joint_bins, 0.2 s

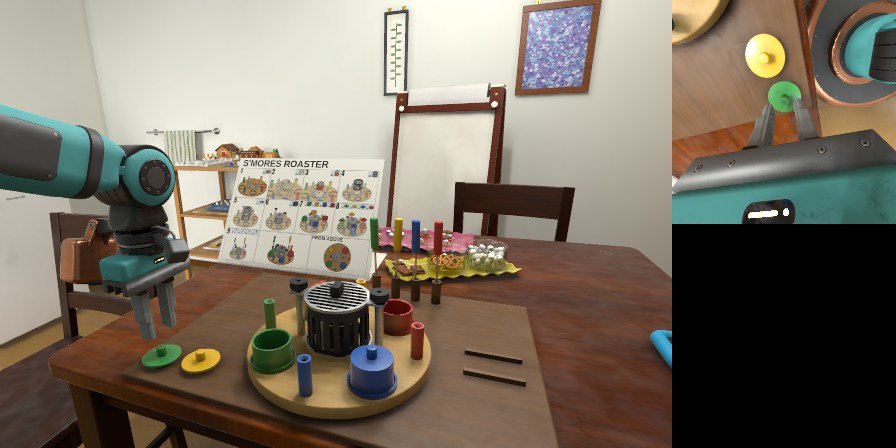R joints 0 -26 136 -1 71 -91, 371 1 71, 0 -1 -100, -100 -3 0, 28. Camera 36 -459 359, 87 41 -27, 42 -91 -3

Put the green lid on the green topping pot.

128 128 128 128 128 128 64
